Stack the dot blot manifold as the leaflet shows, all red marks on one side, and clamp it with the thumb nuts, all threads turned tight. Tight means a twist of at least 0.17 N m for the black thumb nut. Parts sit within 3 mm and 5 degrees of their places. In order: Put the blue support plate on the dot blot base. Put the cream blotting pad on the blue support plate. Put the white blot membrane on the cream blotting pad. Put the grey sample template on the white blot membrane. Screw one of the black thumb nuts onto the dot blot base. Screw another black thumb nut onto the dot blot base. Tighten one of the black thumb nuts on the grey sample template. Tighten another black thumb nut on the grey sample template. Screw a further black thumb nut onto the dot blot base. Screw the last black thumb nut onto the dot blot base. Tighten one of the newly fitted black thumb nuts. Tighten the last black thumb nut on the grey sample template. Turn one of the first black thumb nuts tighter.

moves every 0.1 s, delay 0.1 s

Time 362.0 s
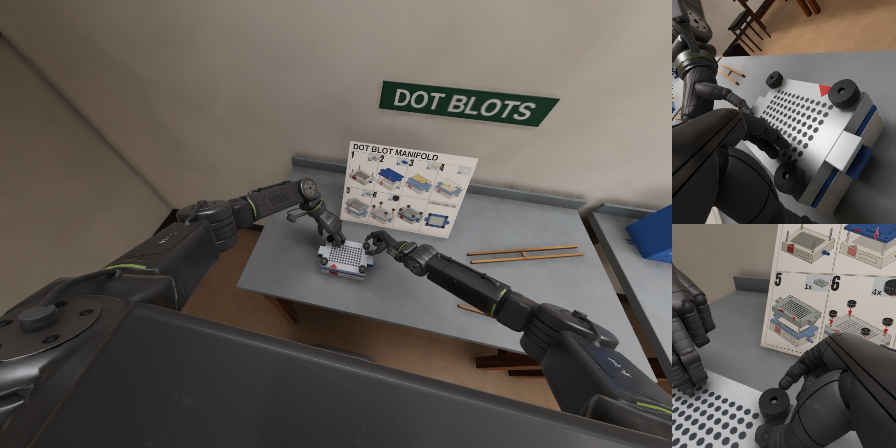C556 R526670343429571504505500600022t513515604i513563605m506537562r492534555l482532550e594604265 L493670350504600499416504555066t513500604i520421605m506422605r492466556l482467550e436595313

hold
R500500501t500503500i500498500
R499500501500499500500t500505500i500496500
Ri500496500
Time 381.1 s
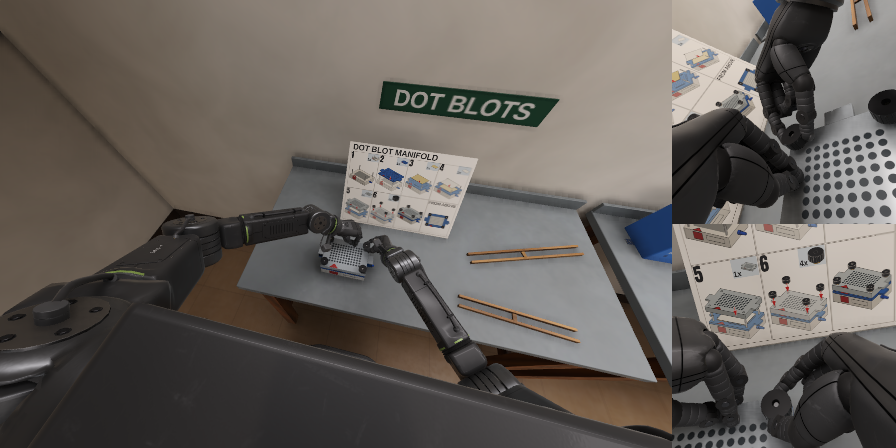C556 R525669343435571527556521580008t507526603i515554606m506538553r492535548l482534544e569625243 L513670345515599497405514473000t513460603i519459605m505459603r491464547l481464543e428600307

hold
Rt515531485
R503502500499504500500
R503502500498508500500e494503497
R503502499497512501500t516531485r499501500e493503497
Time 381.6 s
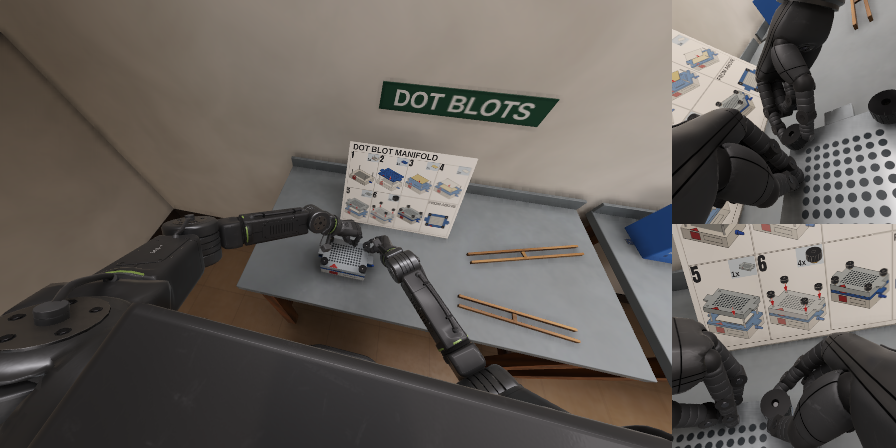C556 R525669343435571529559521578008t508526603i515554606m506538553r492535547l482535543e568625242 L513670345515599497405514473000t513460603i519459605m505459603r491464547l481464543e428599307

R502501499496514501500e495502499
R502501499497511501500
R502501500498507501500t517531484
hold
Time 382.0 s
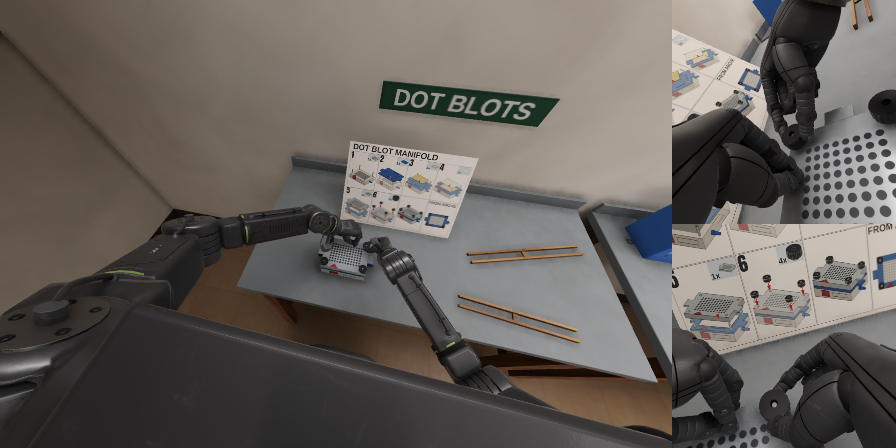C556 R525669343439571535567524570008t507526603i515554606m506538553r491536547l482535543e566625242 L513670345515599497405514473000t513460603i519459605m505459603r491464547l481464543e428599307

hold
R502502500498506501500t519531484i505467483e499500501
R502502500497510501500e498500502
R502501500497510501500
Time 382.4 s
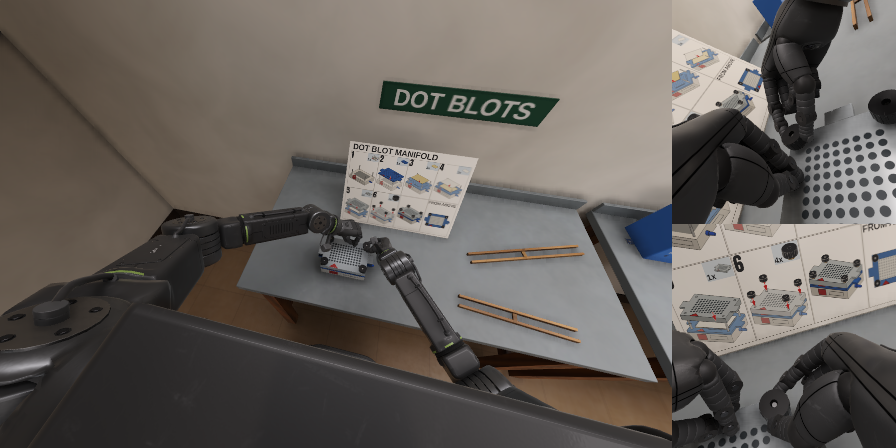C556 R525669343440570537570525567008t508526603i515554606m506538553r491536547l482535543e566625242 L513670345515599497405514473000t513460603i519459605m505459603r491464547l481464543e428599307

hold
hold
hold
R501501501500500500500
